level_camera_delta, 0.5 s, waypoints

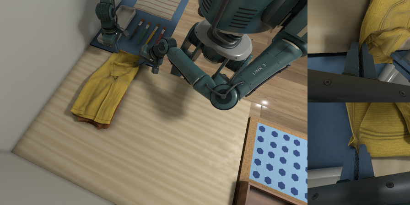R -189 659 570, 2 100 -7, -24 -7 -97, 4. L -60 660 487, -59 79 17, -78 -61 15, 4. Base. Camera 684, 1 93 38, 100 -1 0

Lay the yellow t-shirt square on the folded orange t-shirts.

R500495500500501500498 L499499500502498502502 B500500500
